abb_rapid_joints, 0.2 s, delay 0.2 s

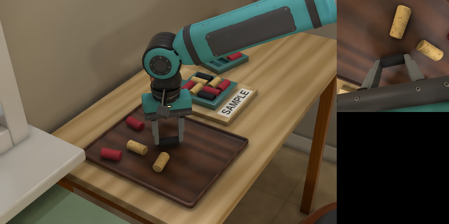R joints -5 -1 114 0 67 71, 617 52 34, 0 0 -100, 91 41 0, 48. Camera 350 905 729, 24 -79 -57, -96 -27 -4
MoveAbsJ [-5.3,-1.0,114.3,0.0,66.8,70.8], vmax, fine, tool0;
g_MoveTo 48.1;

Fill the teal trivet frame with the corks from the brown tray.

MoveAbsJ [1.1,-3.1,111.1,0.1,72.0,71.4], vmax, fine, tool0;
g_MoveTo 43.2;
